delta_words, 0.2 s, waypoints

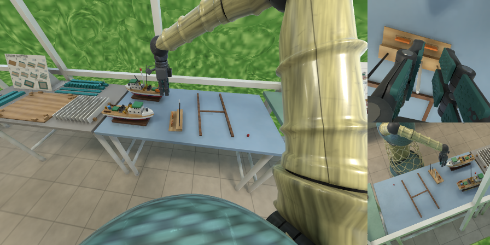R -114 383 649, -1 100 1, 2 -1 100, 23. Base. Camera 1407, 0 71 71, 100 0 0

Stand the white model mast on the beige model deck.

R right 50 down 7 away 2 cw 2 B500500500
